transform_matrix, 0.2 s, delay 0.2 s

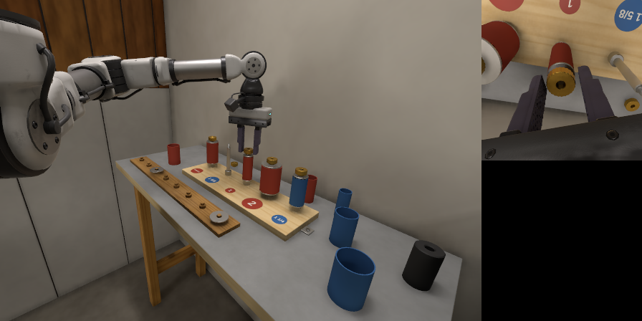R 715 -117 133, 1 0 -100, 0 100 0, 35. Base. Camera 137 -335 327, 86 36 -35, 40 -92 4
matrix: -1.000 0.004 0.006 0.715 0.004 1.000 -0.003 -0.117 -0.006 -0.003 -1.000 0.133; gripper: 0.035
base: 0.000 0.000 0.000

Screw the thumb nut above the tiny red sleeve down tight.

matrix: -0.657 -0.754 0.006 0.715 -0.754 0.657 -0.005 -0.117 0.000 -0.008 -1.000 0.133
